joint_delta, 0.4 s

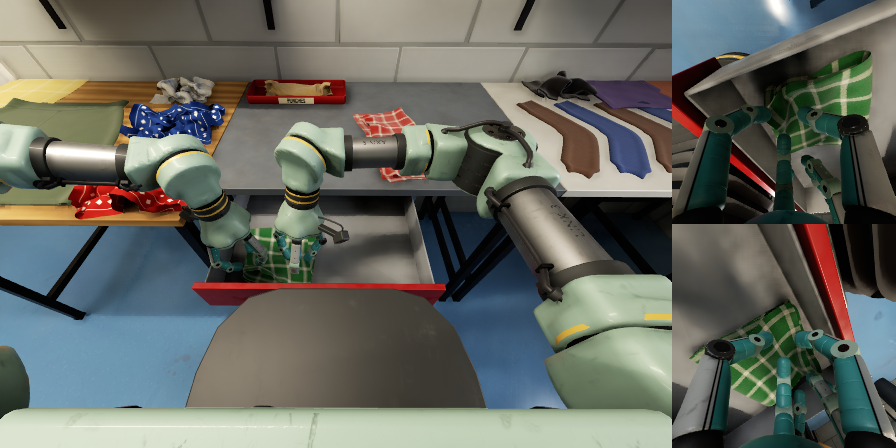R joints 85 7 -91 99 -111 97 124, 373 84 736, -24 14 -96, -44 87 24, 30, tips 0 -23 147, 20 11 146, -20 11 146. L joints 102 49 -113 127 -110 80 62, 378 191 733, -6 -13 -99, 98 16 -8, 35, tips 0 26 146, 22 -13 146, -21 -12 147. Torso joints 175. Base. Head 0 52. Camera 101 2 1204, 62 0 -79, 0 -100 0

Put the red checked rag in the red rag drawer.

R555518525535511528516501t500500500i501500500m500501500 L557496530486562551460509t500504500i504498500m495497500
